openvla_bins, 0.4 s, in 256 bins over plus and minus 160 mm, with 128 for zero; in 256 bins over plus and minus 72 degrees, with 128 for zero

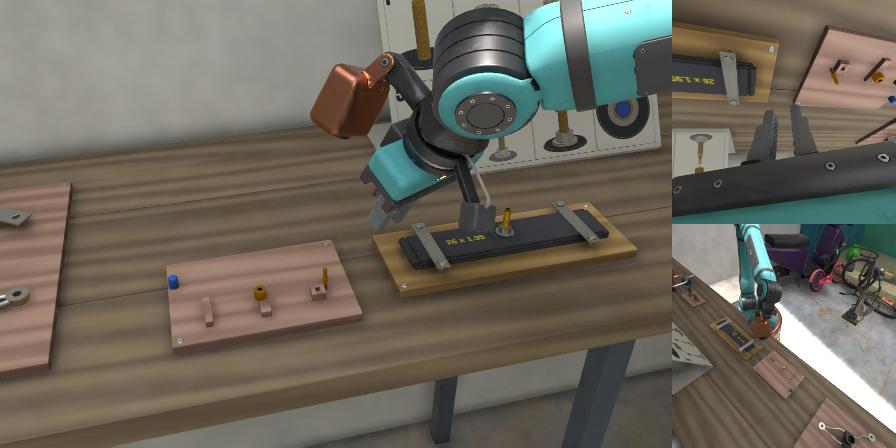R 56 -10 743, -29 50 81, -78 36 -51, 17. Camera 504, -1 -82 -57

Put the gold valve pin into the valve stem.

104 134 120 134 101 119 39
